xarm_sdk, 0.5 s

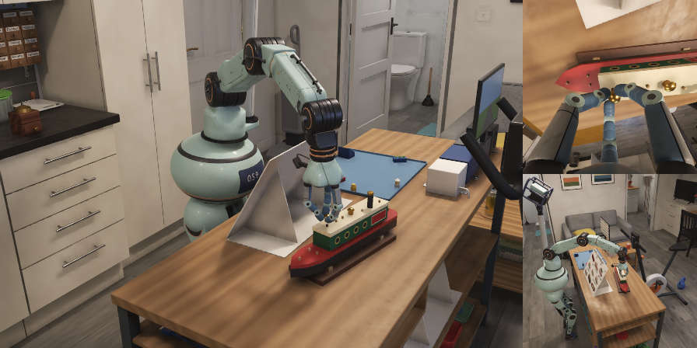R 558 -373 143, 3 4 -100, 74 67 4, 12, tips 0 -8 147, 15 7 146, -15 7 146. Base. Camera 1090 -1441 719, -52 77 -37, 84 55 -2
arm.set_servo_cartesian([558.2, -373.1, 143.4, 177.4, -0.4, 132.2])
arm.set_gripper_position(70)
arm.move_thumb(0.0, -7.5, 146.6)
arm.move_index(15.4, 7.1, 146.0)
arm.move_middle(-15.2, 7.5, 146.2)
base.move(0.0, 0.0, 0.0)

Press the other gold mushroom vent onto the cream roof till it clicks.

arm.set_servo_cartesian([558.2, -373.3, 131.4, 177.5, 0.0, 132.2])
arm.set_gripper_position(0)
arm.move_thumb(0.0, -4.8, 145.0)
arm.move_index(7.9, 4.6, 143.1)
arm.move_middle(-6.9, 4.6, 142.3)
